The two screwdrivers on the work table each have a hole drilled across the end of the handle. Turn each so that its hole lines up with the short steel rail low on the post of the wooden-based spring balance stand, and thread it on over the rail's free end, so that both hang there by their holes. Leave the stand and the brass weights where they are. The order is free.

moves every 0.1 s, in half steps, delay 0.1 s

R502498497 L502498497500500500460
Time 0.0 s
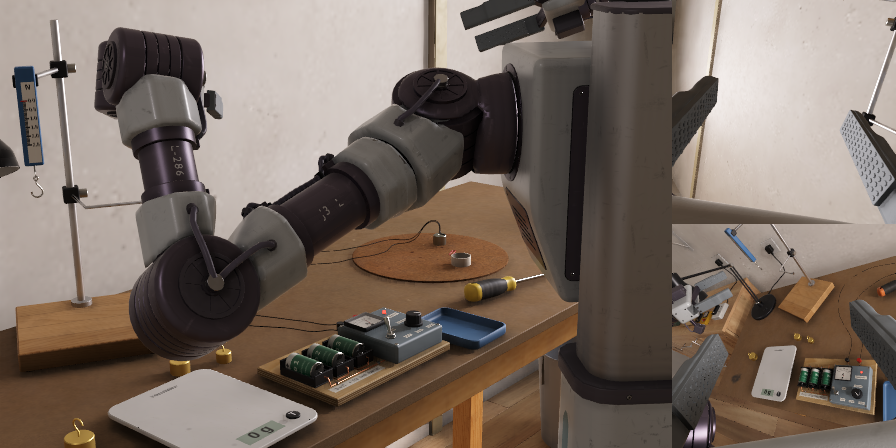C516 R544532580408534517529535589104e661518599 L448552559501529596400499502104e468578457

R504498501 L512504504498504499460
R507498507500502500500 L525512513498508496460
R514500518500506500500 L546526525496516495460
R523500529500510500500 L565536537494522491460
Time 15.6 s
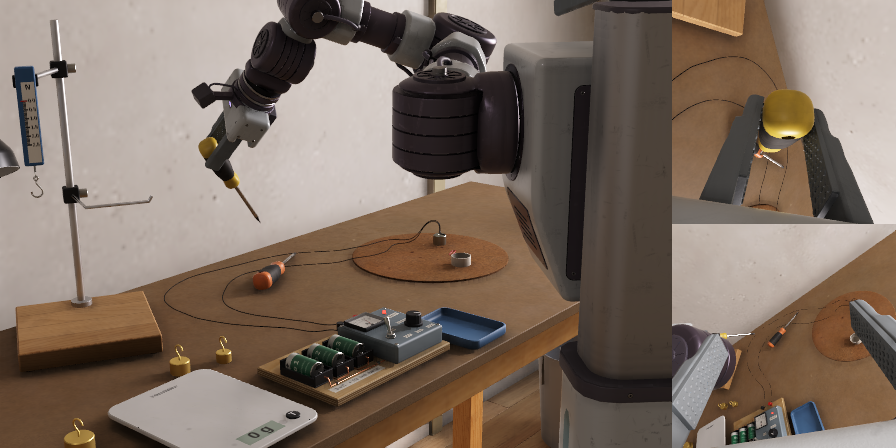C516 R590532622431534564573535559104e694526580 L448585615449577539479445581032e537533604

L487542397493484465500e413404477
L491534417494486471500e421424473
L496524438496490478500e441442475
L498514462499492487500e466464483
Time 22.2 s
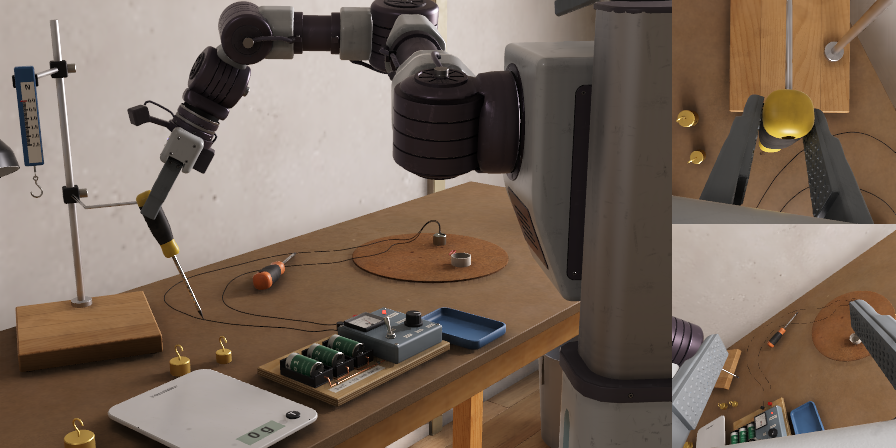C516 R590532622431534564573535559104e694526580 L427599598450585485491512599032e523535605

L492500487470510493500
L492500487469510492500
L492500487469510492500
L494500488469510492500
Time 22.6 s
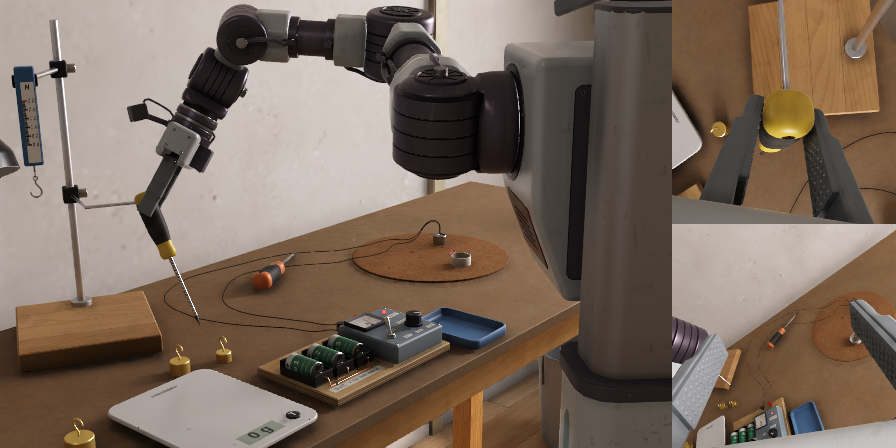C516 R590532622431534564573535559104e694526580 L427599596452583470499533594032e521538605

L493500490474510491500
L492502494496502499500
L491504499517494507500
L490506500531490512500
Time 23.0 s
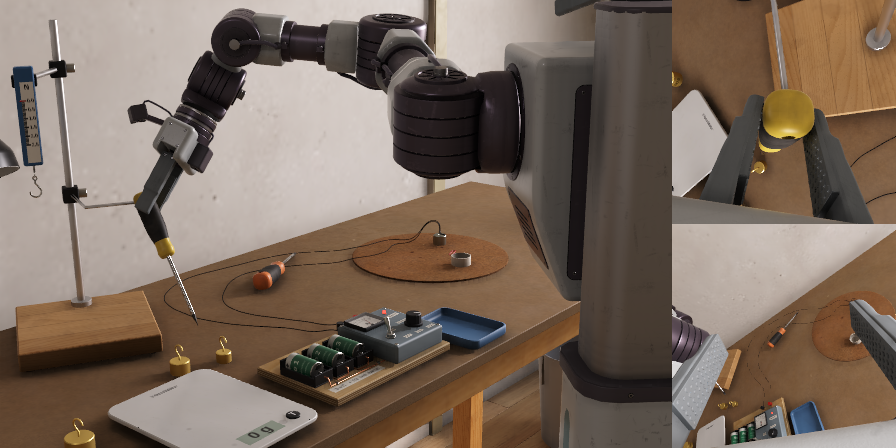C516 R590532622431534564573535559104e694526580 L427598596453580463503543590032e520540605

L489506502535488513500
L489504502535488513500
L490504503535488510500
L492502501536488511500
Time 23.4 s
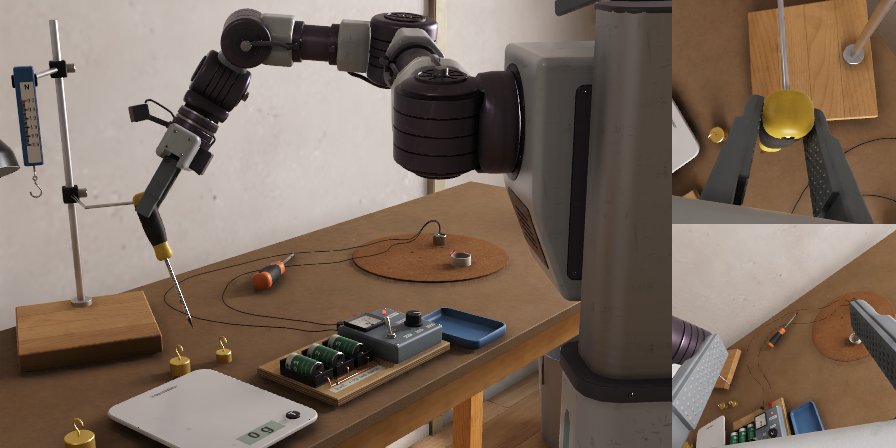C516 R590532622431534564573535559104e694526580 L426599597447582478494522597032e524539605

L492502501536486511500e513490499
L492502501535486513500
L492500501533486512500
L493500503536488511500
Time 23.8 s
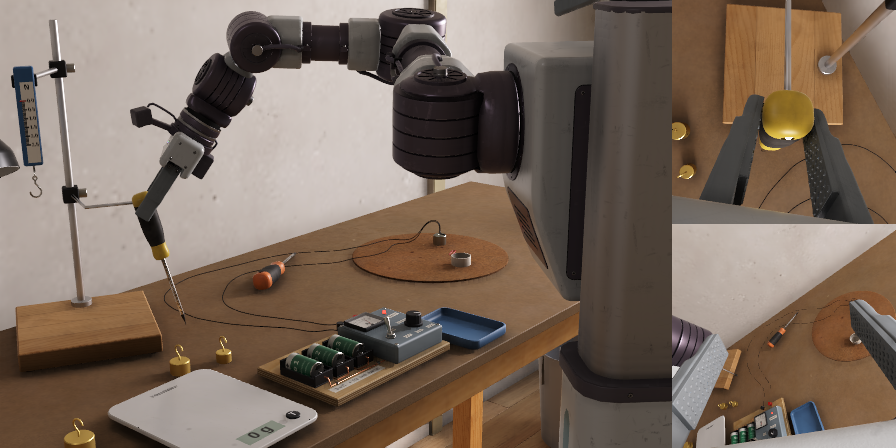C516 R590532622431534564573535559104e694526580 L425599599442581494486497599032e527538605

L493500503536488511500
L493500503536488511500
L492498501535488513500
L492498501535488513500
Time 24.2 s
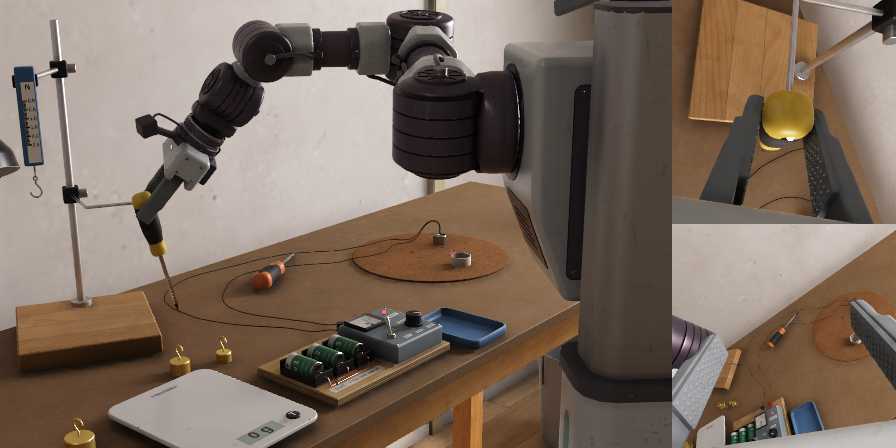C516 R590532622431534564573535559104e694526580 L424599600435576508480473594032e530539605

L493498500532488511500
L495500496509496501500
L499502492485504494500e496488499
L499504487470508491500
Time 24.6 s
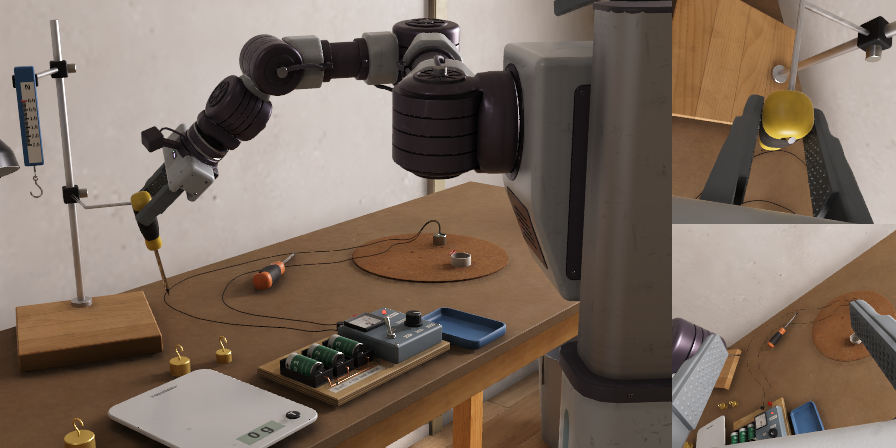C516 R590532622431534564573535559104e694526580 L424598601431571514478460589032e531540606

L499502487465508490500
L499502487465510490500
L501502488467510488500
L501502488467510488500
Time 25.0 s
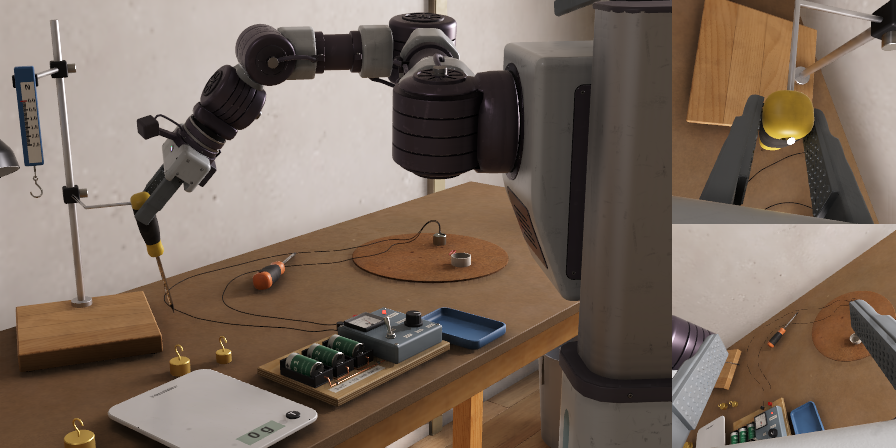C516 R590532622431534564573535559104e694526580 L424599599436577501482484597032e529539605

L501500488465510490500
L498500489465510490500
L500500490465508490500
L500498490464508492500
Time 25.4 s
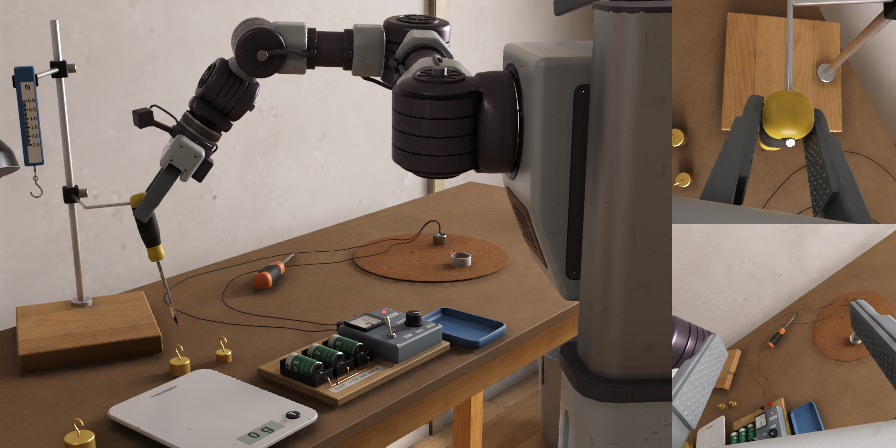C516 R590532622431534564573535559104e694526580 L424599597441580486488509599032e527540606

L500498490464510492500
L501498488464508492500
L501496488464508492500
L501496491464508492500
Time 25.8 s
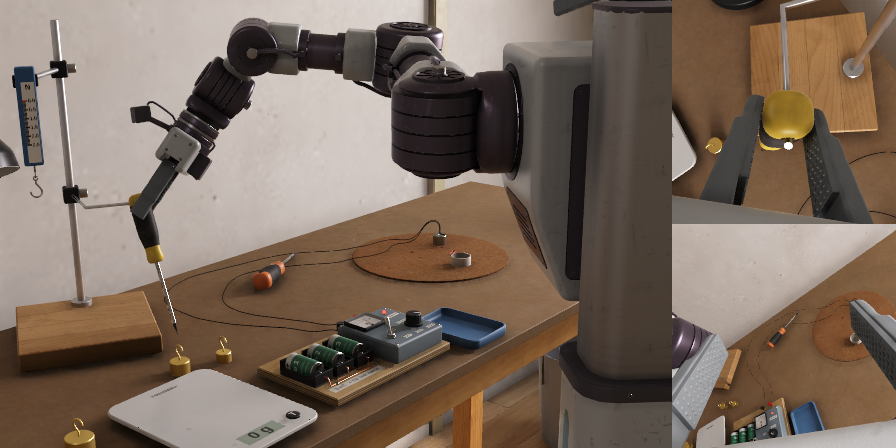C516 R590532622431535564573535559104e694526580 L424599595444577469495534594032e524544606

L501496491467508491500
L500496493479504495500
L501498496492502497500
L500498497
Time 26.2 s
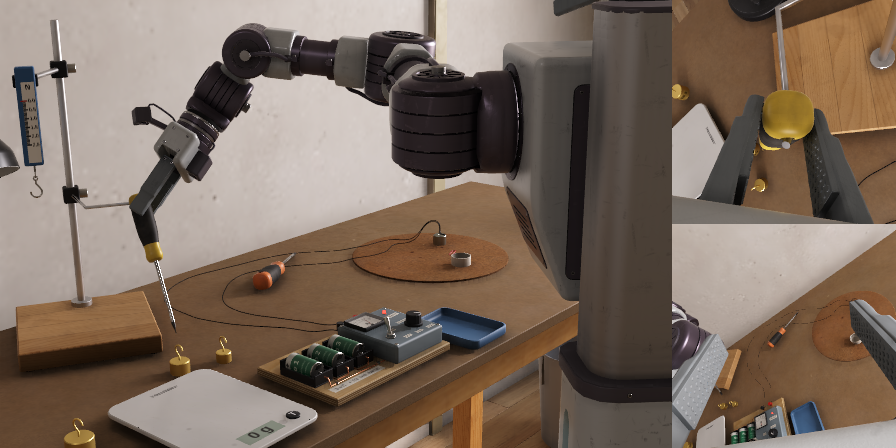C516 R590532622431535564573535559104e694526580 L424598594446572457500551586032e522546606

hold
L500498497500500500500
L500498497498500503500
L498498499497500508500
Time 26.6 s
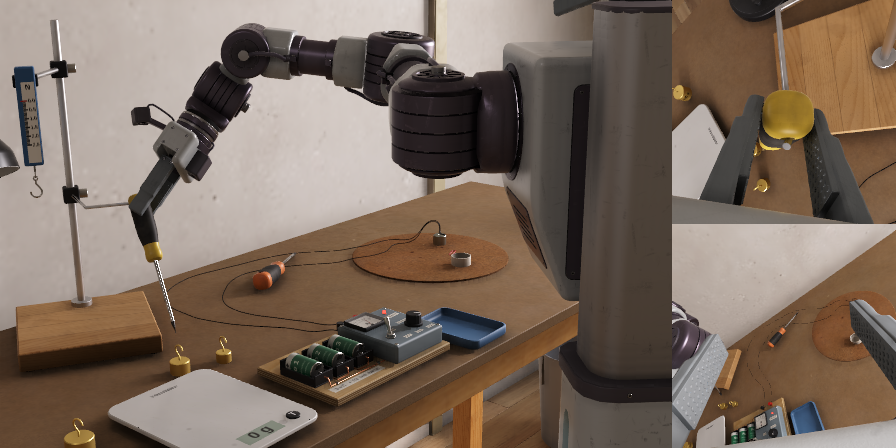C516 R590532622431535564573535559104e694526580 L424598594446573457501551586032e522546606

L497496498496500512500
L494494495494500518500
L486494492493500520500e519530501
L477496488492500519500
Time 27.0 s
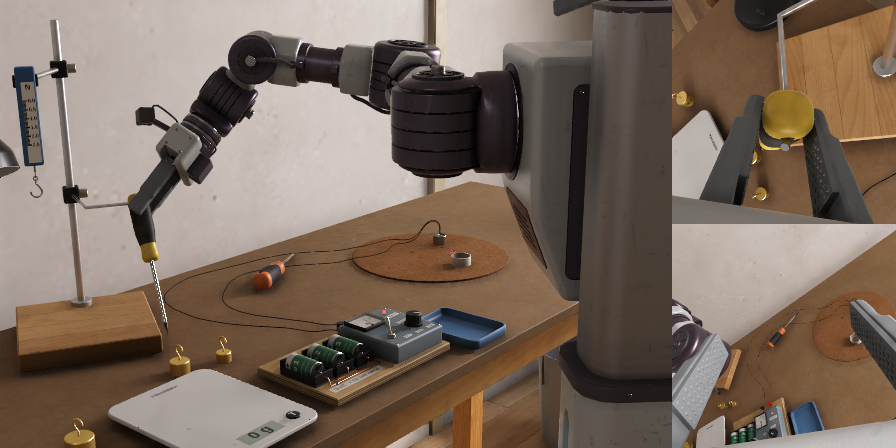C516 R590532622431535564573535559104e694526580 L423598594440566455496554584032e526551606

L466494485497500515500
L460498484502500511500
L465498487509500509500
L476500492513500507500
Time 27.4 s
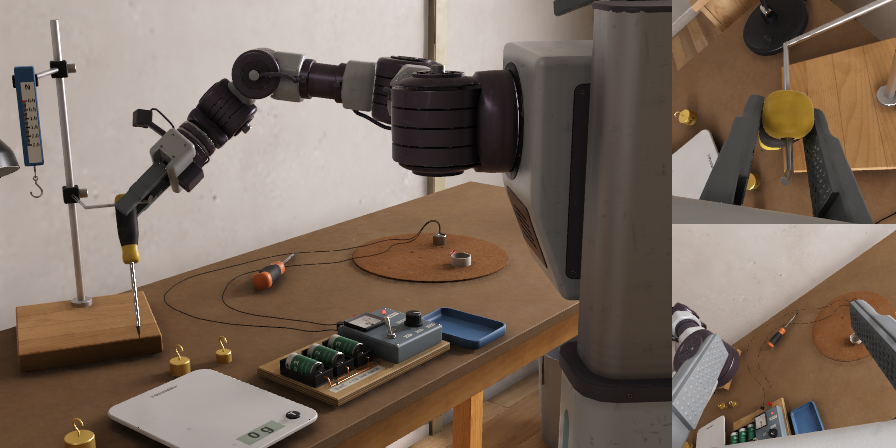C516 R590532622431535564573535559104e694526580 L416597592434559454491554584032e524555606

L486500495515500506500
L494500498515500506500
hold
L500498500504500501500
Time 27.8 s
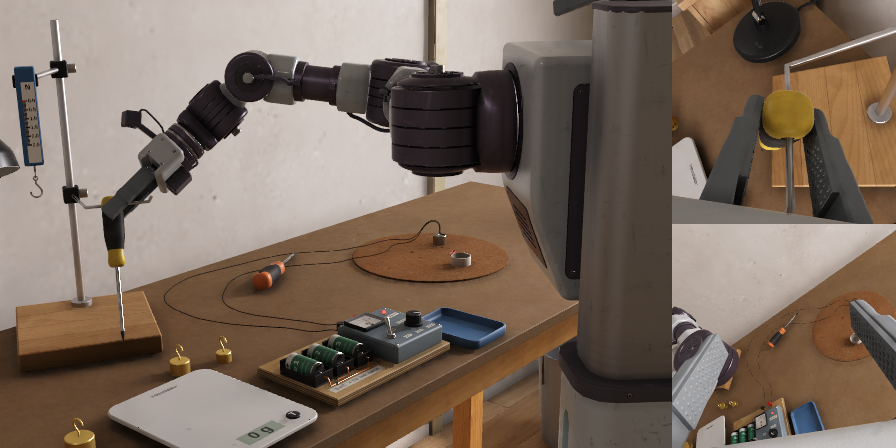C516 R590532622431535564573535559104e694526580 L414598592431561460489545589032e524555606

L501498498
hold
hold
hold
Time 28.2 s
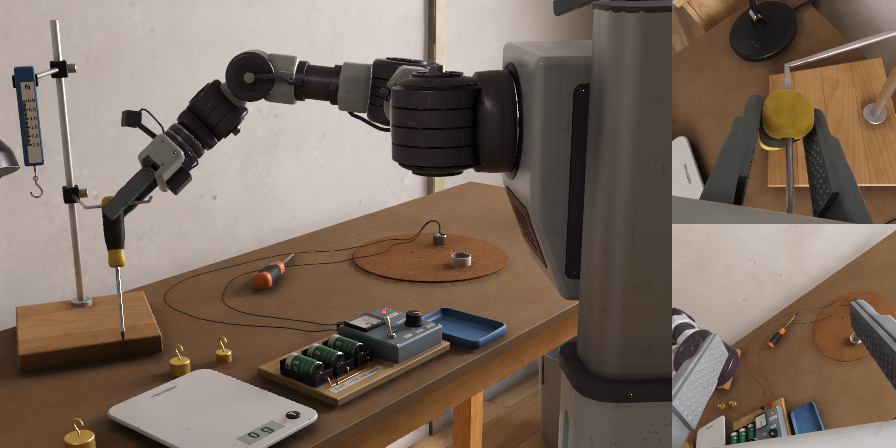C516 R590532622431535564573535559104e694526580 L414598592432561461489544589032e524555606

L501498498500500500520
hold
hold
hold
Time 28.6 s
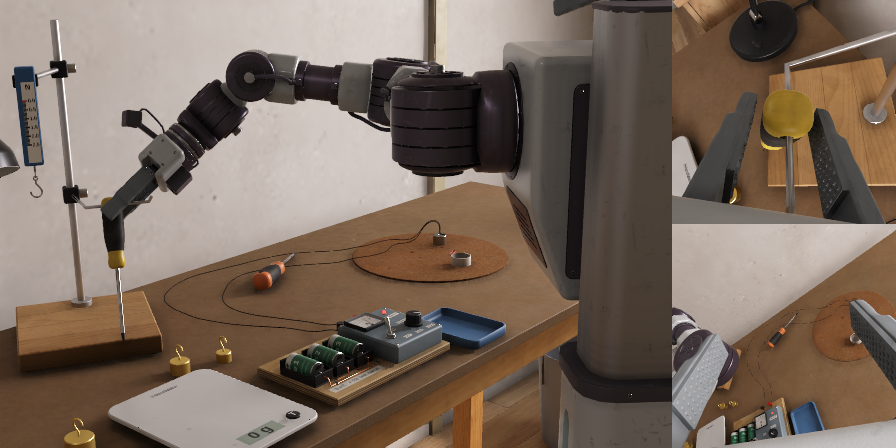C516 R590532622431535564573535559104e694526580 L414598592432561461489544589051e524555606

hold
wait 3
L515492503
L532484513
L556472525
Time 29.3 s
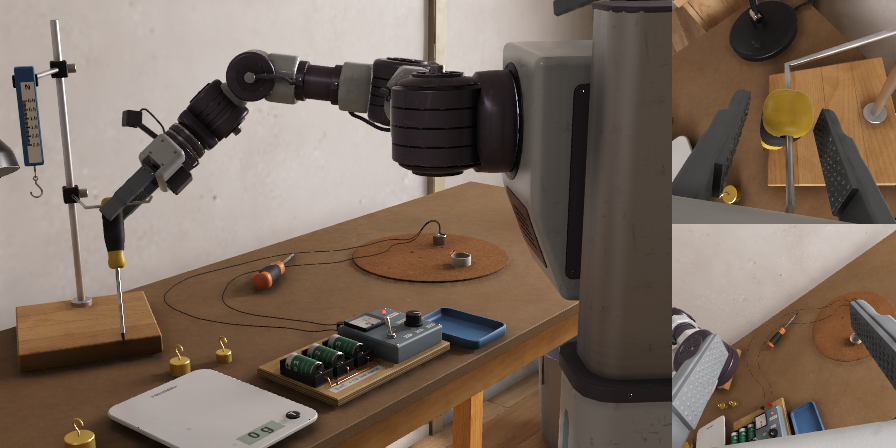C516 R589532622431535564573535559104e694526580 L415597592432561461489544589052e526554606

L574464531
L591458528
L599454520
L602454499503500500500e595472484
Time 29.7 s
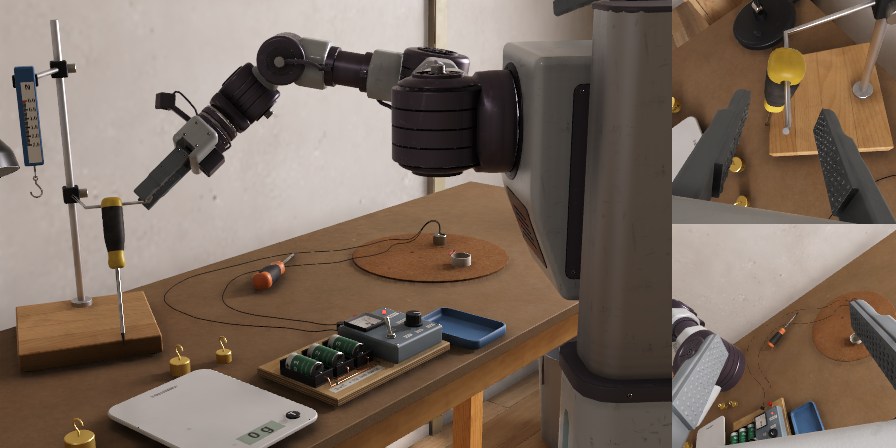C516 R590532622431535564573535559104e694526580 L431590598431561461489544589052e541550605

L595456484506498499500e587478481
L572470493517492497500e557474486
L544486514529488494500e516472494
L521500530536486491500e493460500
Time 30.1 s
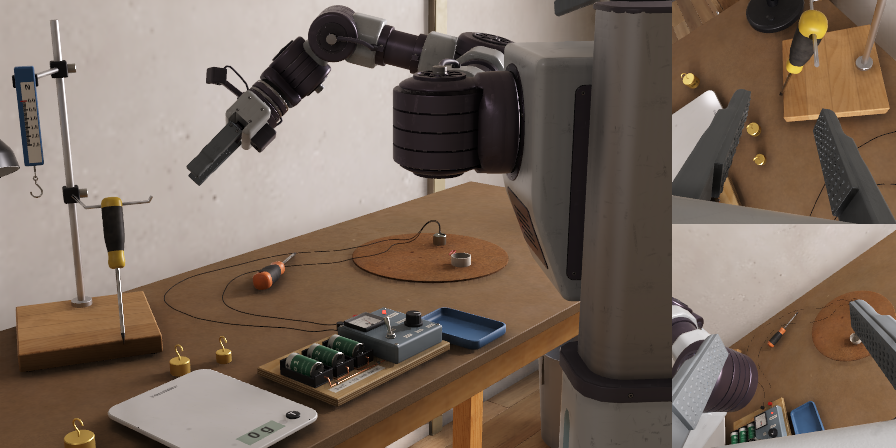C516 R590532622431534564573535559104e694526580 L448583598433565464487537592052e554544602

L510508534537486490500
L507512535537486490500
L509514536537486490500
L512514535537484490500
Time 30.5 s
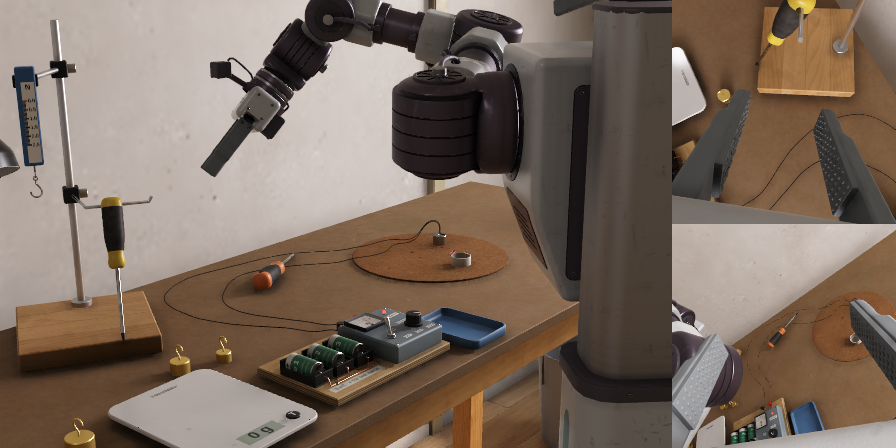C516 R590532622431534564573535559104e694526580 L450585605440576476479514597052e550536602

L512516535535484488500
L510520537535484486500
L510522537535484486500
L510522537533482485500
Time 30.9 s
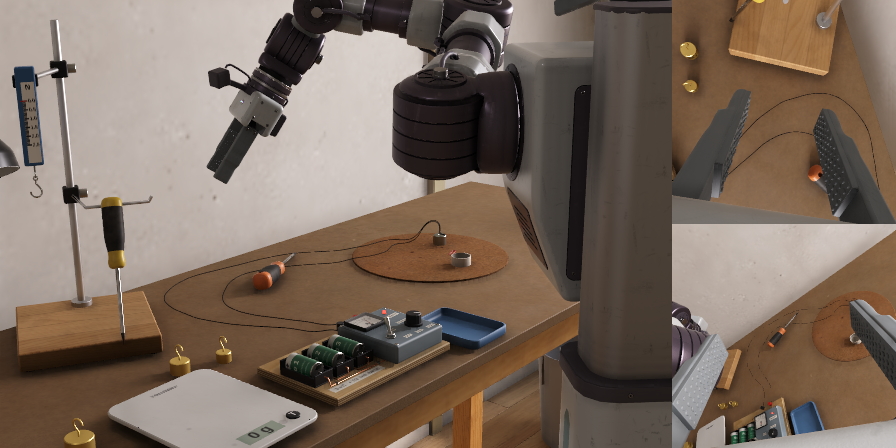C516 R590532622431534564573535559104e694526580 L453588612449585489469494595052e546530602

L513524537533482485500
L513526537532482483500
L513530537530482482500
L512530535531482481500
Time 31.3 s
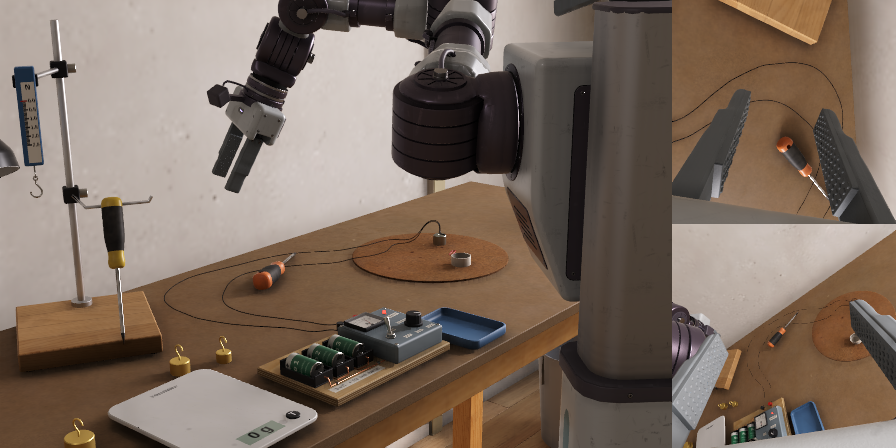C516 R590532622431534564573535559104e694526580 L455593620459591503456478587052e542527602

L512532538530480479500
L513532537528480478500
L513534537528480478500
L512536535526480477500e463492500
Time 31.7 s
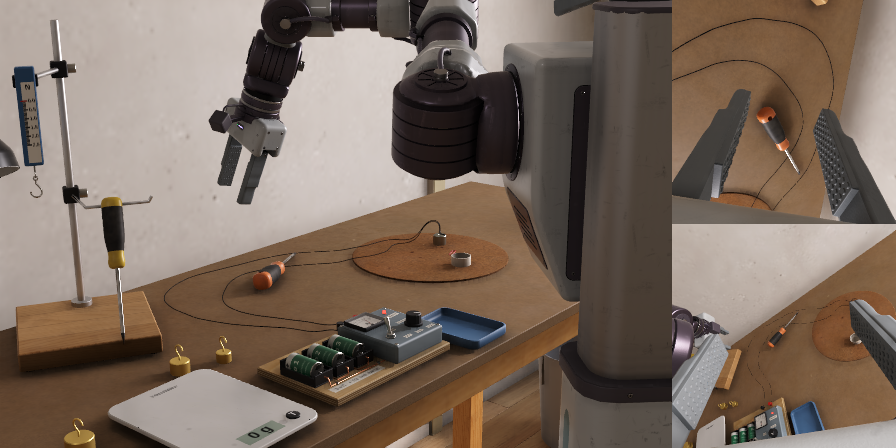C516 R590532622431534564573535559104e694526580 L458600628471594516441469574052e535525602

L513538537526480477500
L513540537526480474500
L514542535524480473500
L514542535523480472500
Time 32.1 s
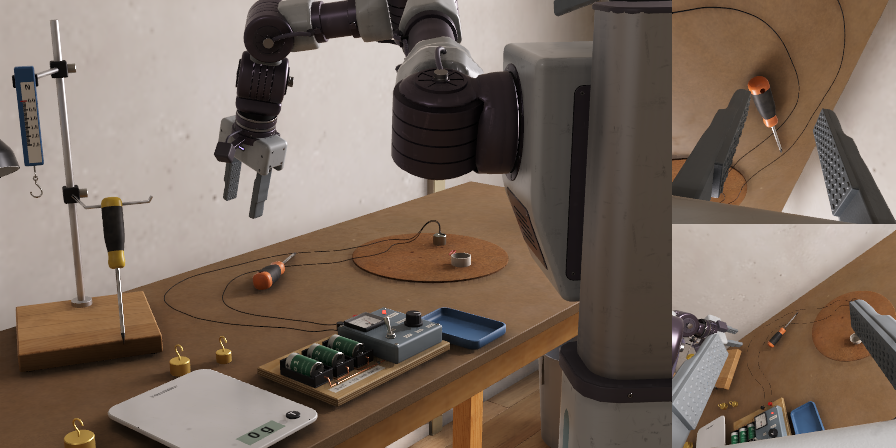C516 R590532622431534564573535559104e694526580 L460608635483594529426469559052e527525602

L516544536523480472500
L513544537523482472500
L514546535521482471500
L513548534519482470500
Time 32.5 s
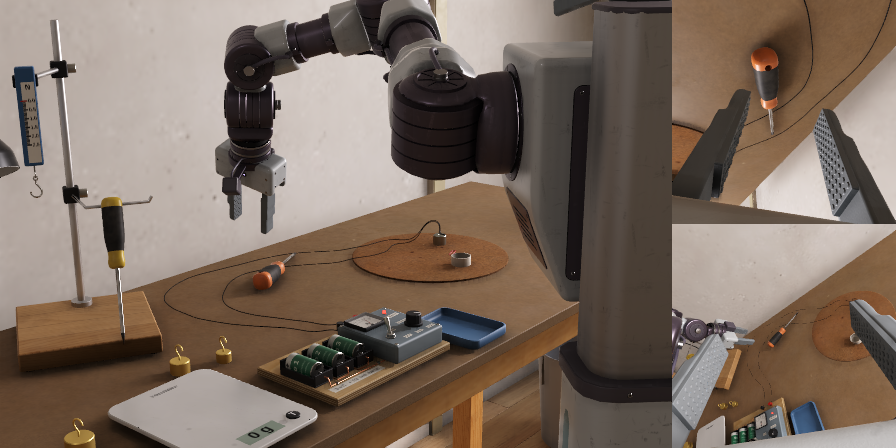C516 R590532622431534564573535559104e694526580 L463617643497591541414477545052e517528603

L514550535517482470500
L511548533514482471500
L512546528513484472500
L509534521512488477500
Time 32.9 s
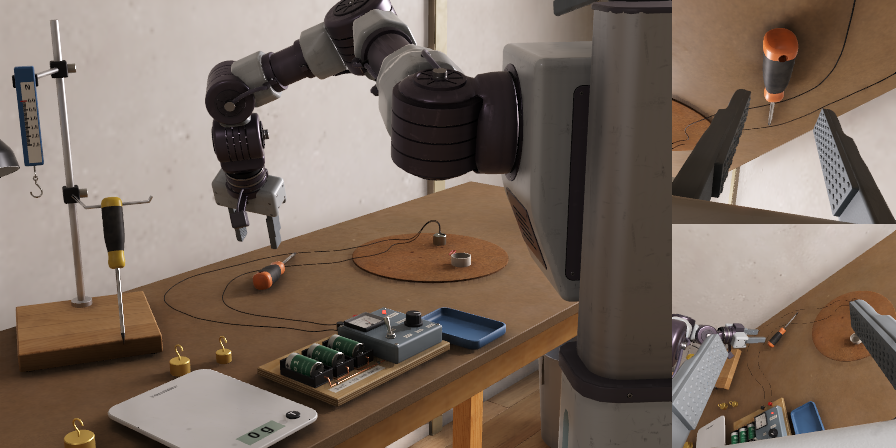C516 R590532622431535564573535559104e694526580 L466627650509586550405492532052e507535602

L508524516509492484500
L504510508506496492500
hold
hold
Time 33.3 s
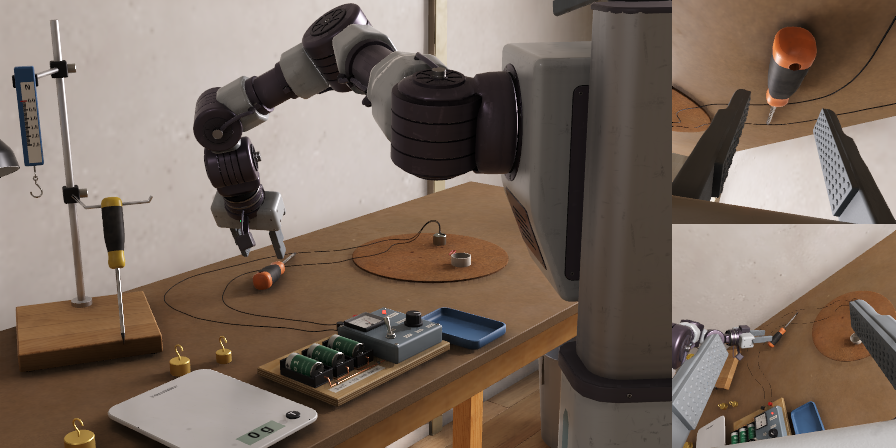C516 R590532622431535564573535559104e694526580 L467632653515582555404500527052e503538602

hold
L501510496500500500492
L501522496
L502538494500498500500
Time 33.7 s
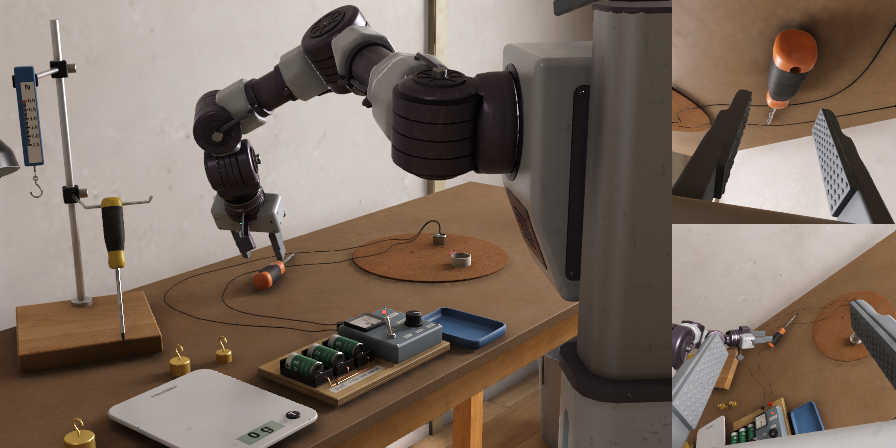C516 R590532622431534564573535559104e694526580 L467634653515582555404500527044e502540602

L504542495
L504544495
L501534498e493526500
L501526498e491518499
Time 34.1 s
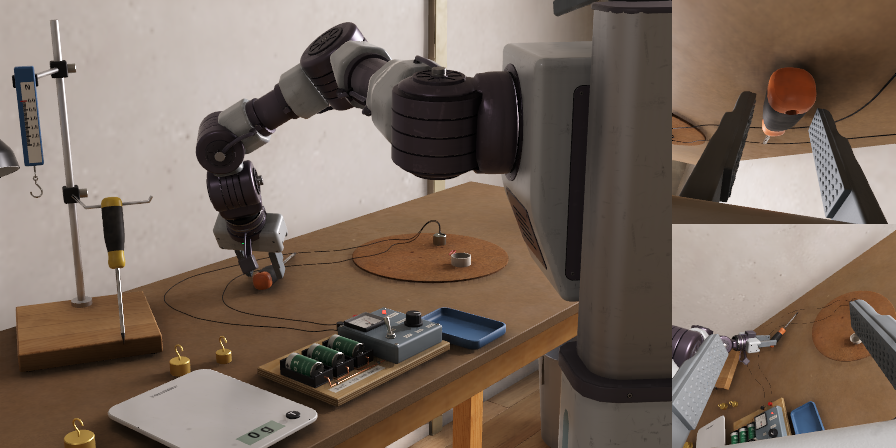C516 R590532622431535564573535559104e694526580 L468642653515582555403500526044e502545602

L500518497
L501510496
hold
hold
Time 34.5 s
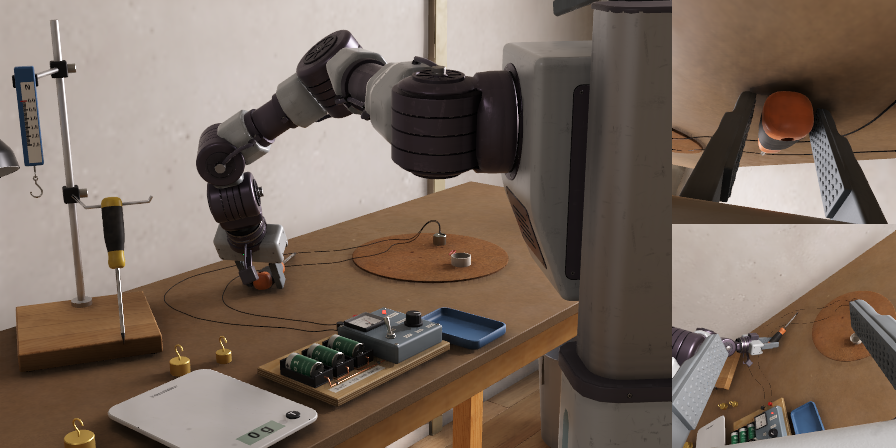C516 R590532622431535564573535559104e694526580 L467645653515582555403500526044e501547602

L501498498500500500460
L501498498500500500460
L501498498500500500460
L501498498500500500462
hold
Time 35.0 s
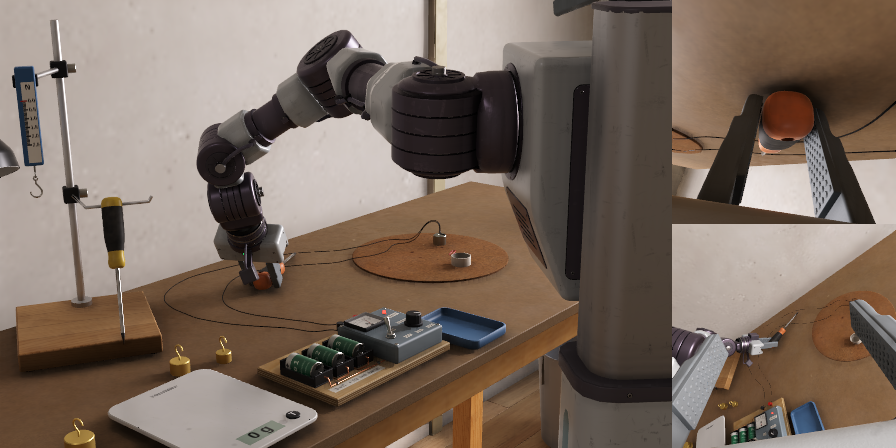C516 R590532622431535564573535559104e694526580 L467645653515582555403500526033e501547602

hold
hold
hold
hold
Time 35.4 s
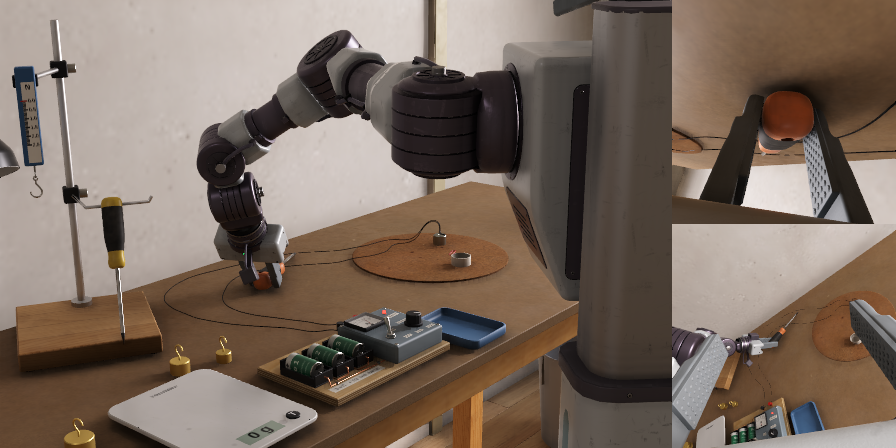C516 R590532622431535564573535559104e694526580 L468645653515582555403500526032e501547602

hold
L501480498
L500458497
L498432496500502503500
L494414491498506506500
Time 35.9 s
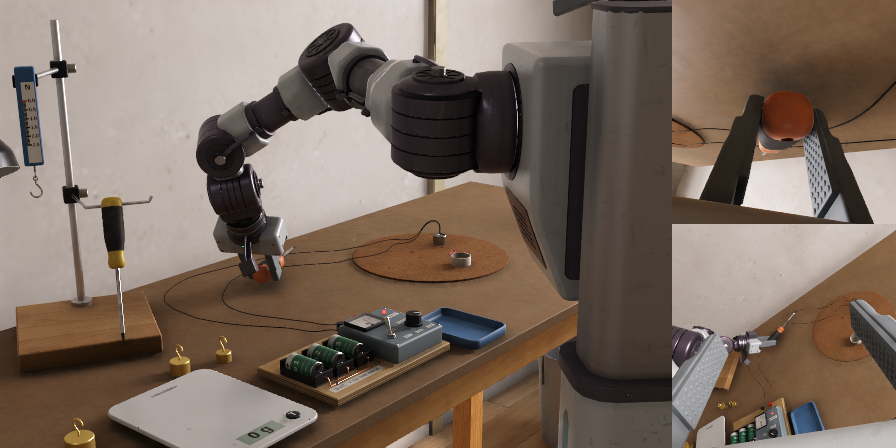C516 R589532622431535564573535559104e694526580 L467638652514582555403499526032e502542602

L482406480495514514500
L471408469490520520500
L465414463487524525500
L464420462486526527500e507442487
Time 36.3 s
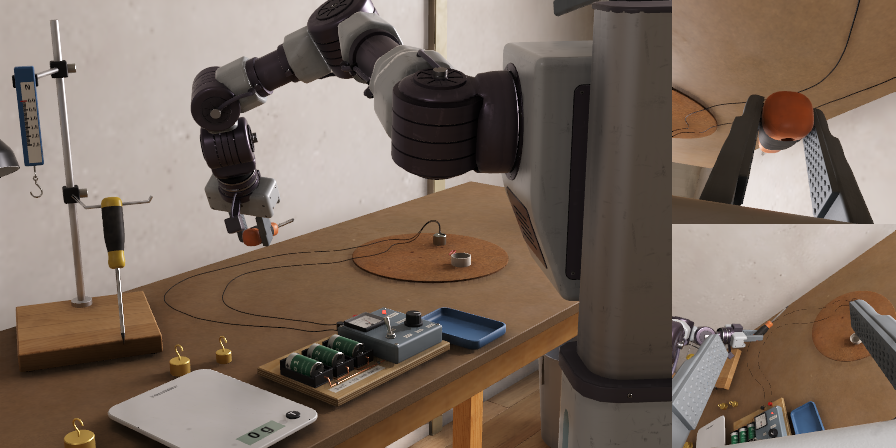C516 R590532622431534564573535559104e694526580 L462621648510586549408489537032e506530601

L464426462486528527500e498438482
L463430459485528524500e494440478
L462434458485528524500e495448479
L462438460484528523500e494450478
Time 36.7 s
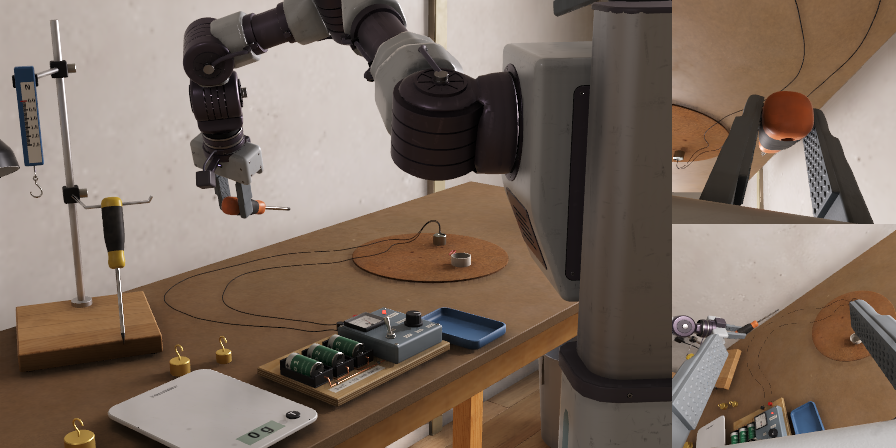C516 R590532622431535564573535559104e694526580 L455607640503592539420479556032e506518597

L462444460484530523500e492458480
L464448462483530520500e494470484
L463456459483528520500
L462460460482530519500
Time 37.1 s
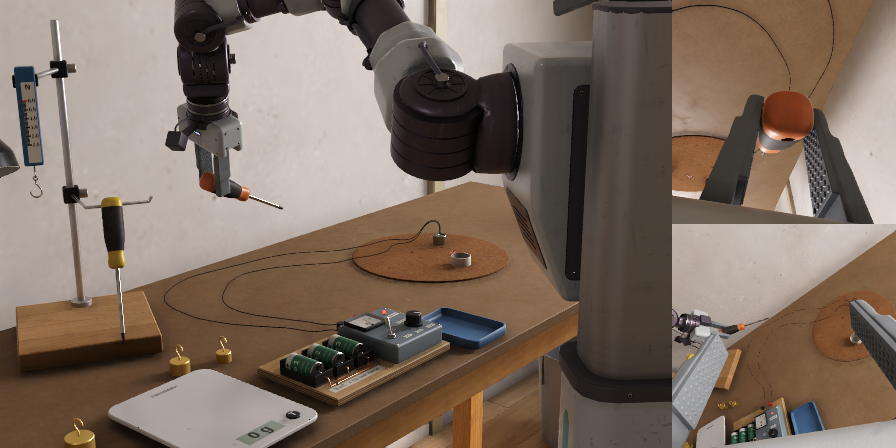C516 R590532622431535564573535559104e694526580 L447597633496596528436476573032e505511594

L464464462482530519500e493488493
L465470460481530516500e491486489
L465474460481530516500e492492494
L463480459480530515500e491504499
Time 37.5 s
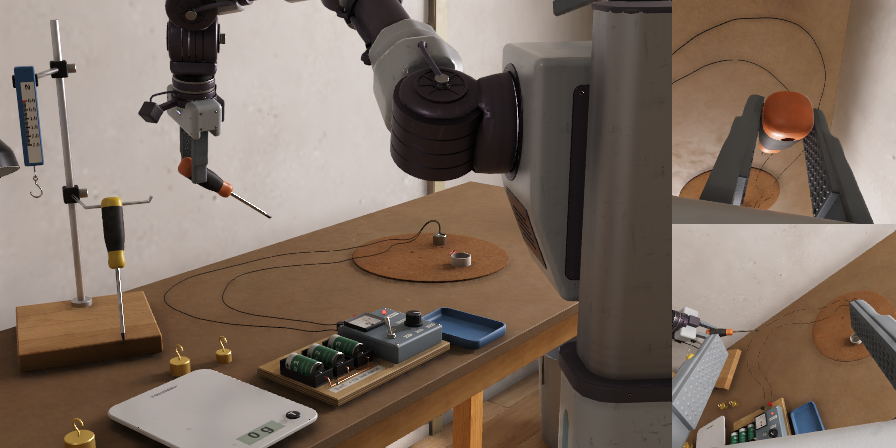C516 R590532622431534564573535559104e694526580 L439591624489598516458481589032e503509592

L467488464481528513500
L470494466482526512500
L475496472486520509500
L484498478490514507500
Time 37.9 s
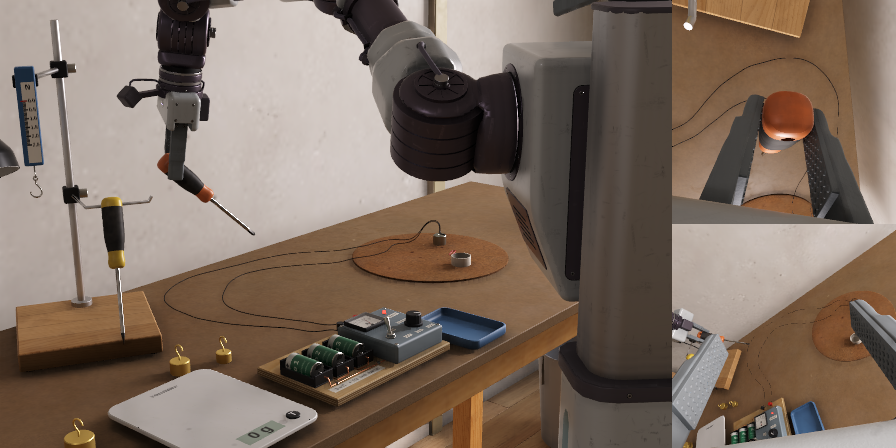C516 R590532622431535564573535559104e694526580 L434590619484598507474488596032e502511593

L492498487495508504500
hold
hold
hold
L503500485
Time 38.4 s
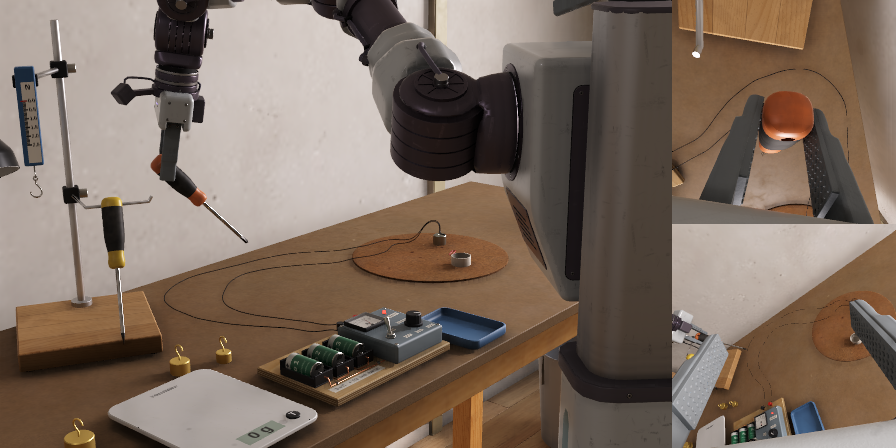C516 R590532622431535564573535559104e694526580 L433590618482598505477490597032e502512593

L508502471
L514506453502502501500
L519506442
L519508440e525492503
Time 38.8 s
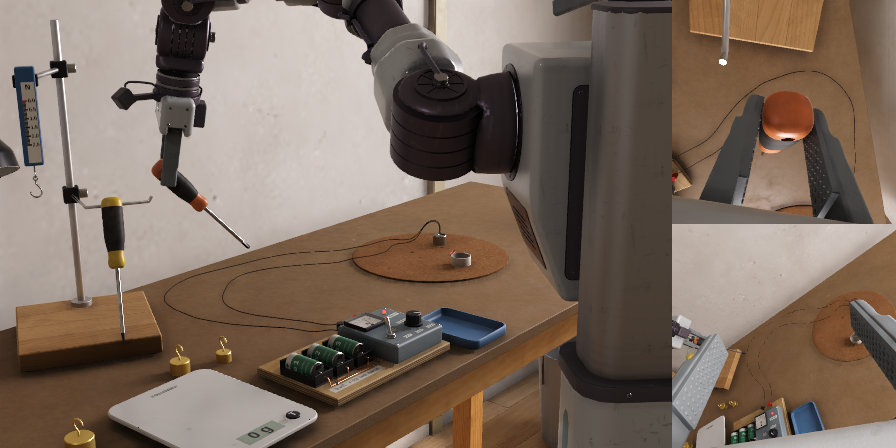C516 R589532622431535564573535559104e694526580 L435591610482598507478489597032e507512595

L516508447e515482496
L505510459500502500500e504488495
L496512475
L494508488
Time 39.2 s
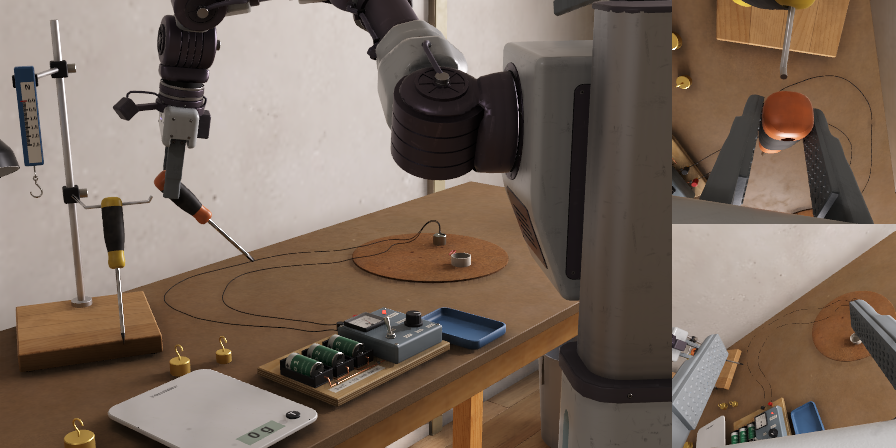C516 R590532622431534564573535559104e694526580 L436593602481598507479489597032e508510594

hold
hold
hold
L498500496
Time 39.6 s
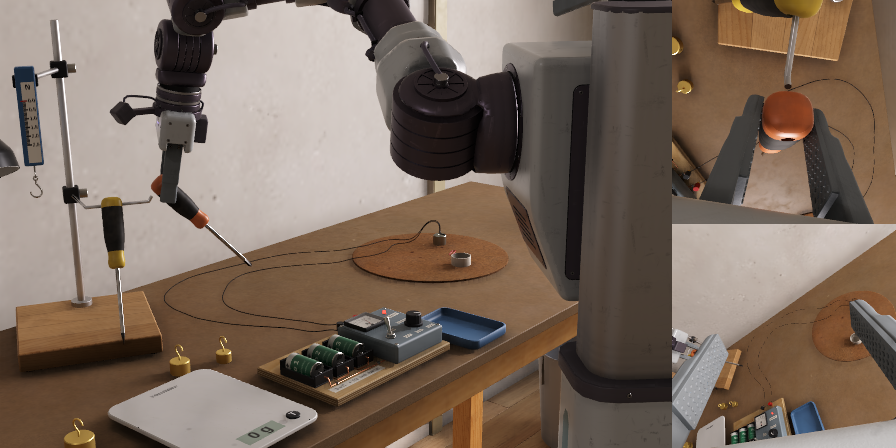C516 R590532622431535564573535559104e694526580 L435594602481598507479489597032e508510594

L495502496
L492506497501500498500
L494506495
L494506495502500501500
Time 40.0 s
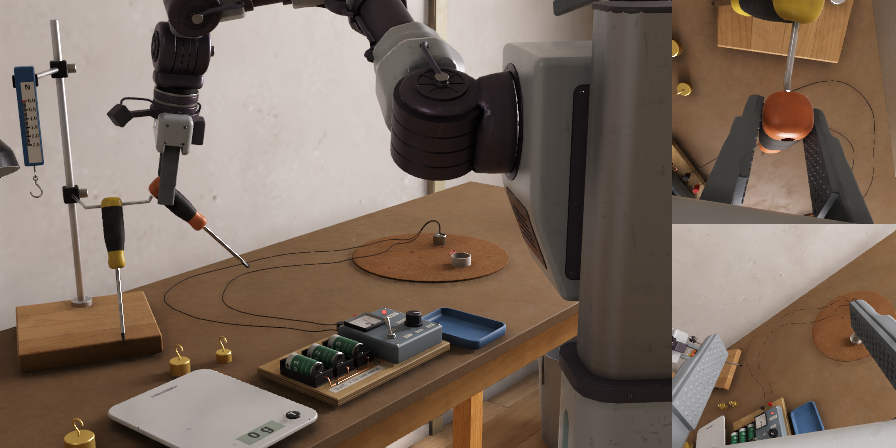C516 R590532622431535564573535559104e694526580 L434595601482598507479489597032e506511594

L494504495500500503500
L494504495499500504500
L495504496499500504500
L498502496
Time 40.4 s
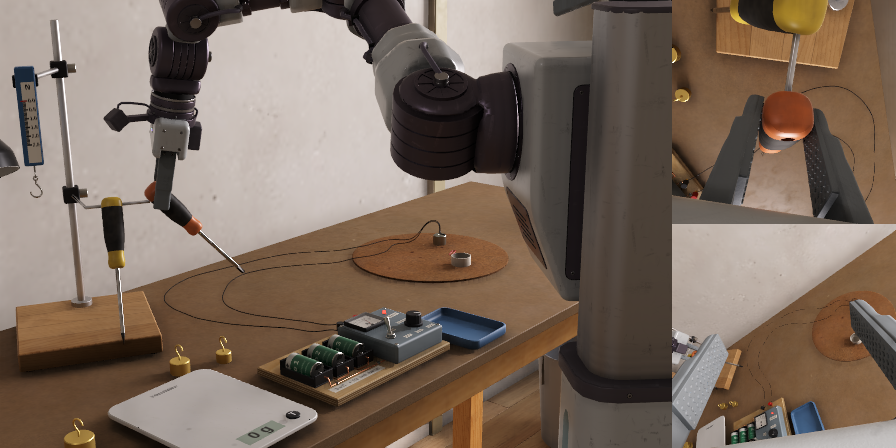C516 R590532622431535564573535559104e694526580 L432597601480598507479489597032e506513595

hold
hold
hold
L497500498498500506500
L494502495496500512500
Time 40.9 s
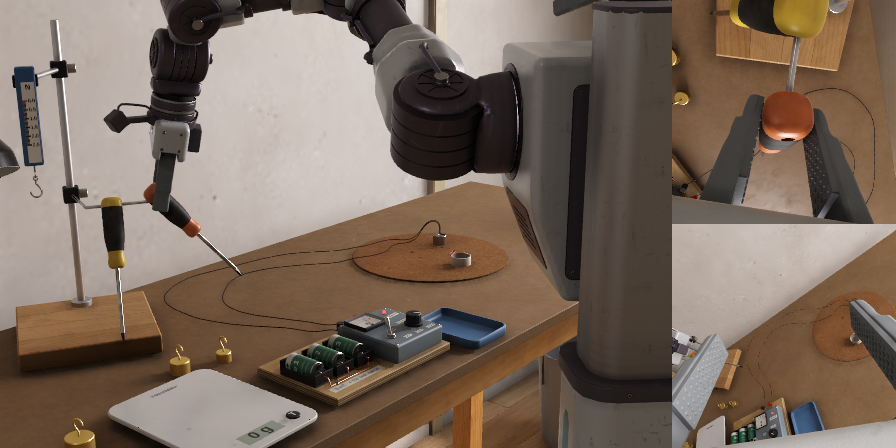C516 R589532622431535564573535559104e694526580 L432597601478597507479489597032e507513595

L494504495494500515500
L494504495496500516500
L490504497504492522500
L487502498515486528500
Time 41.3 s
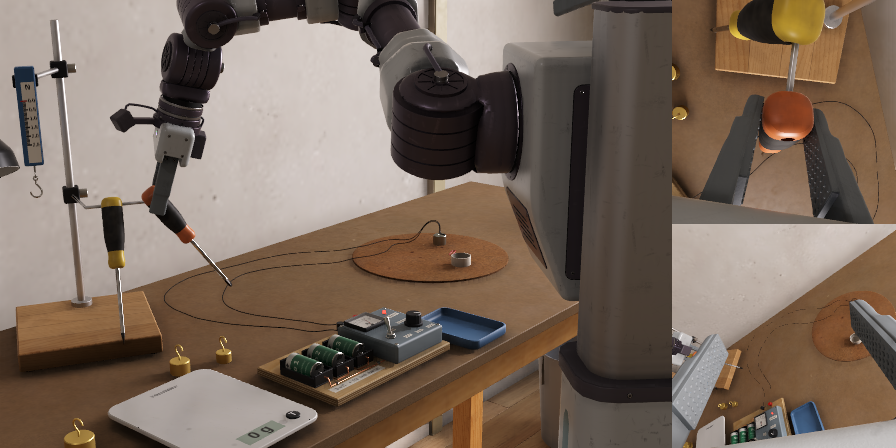C516 R590532622431535564573535559104e694526580 L430598601467594505479488597032e513518599

L487500501521482530500
L487498501523482529500
L487498501523484526500
L488498499524486525500
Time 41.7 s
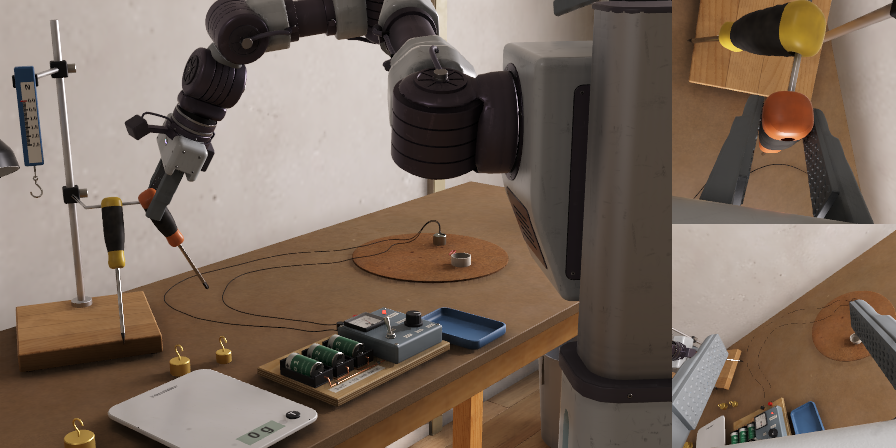C516 R590532622431535564573535559104e694526580 L428598601448584513472469591032e523524602

L488496499525486523500e533526509
L490496497526486521500
L490496497529486518500
L490496497527486517500
